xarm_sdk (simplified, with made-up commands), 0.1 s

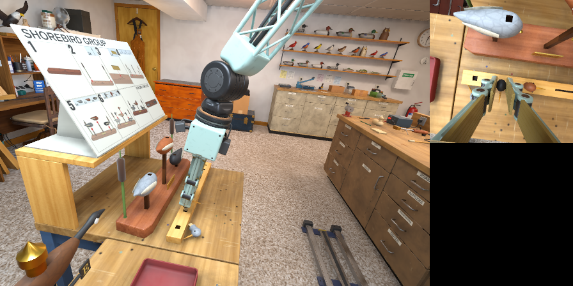R 911 -285 876, 21 1 -98, 1 -100 0, 21. Camera 780 215 1254, 12 -92 -37, -98 -17 9
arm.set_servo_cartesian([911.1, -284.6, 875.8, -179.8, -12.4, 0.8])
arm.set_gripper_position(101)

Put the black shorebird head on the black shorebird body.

arm.set_servo_cartesian([900.7, -290.9, 891.8, -179.5, -12.0, -3.8])
arm.set_gripper_position(0)
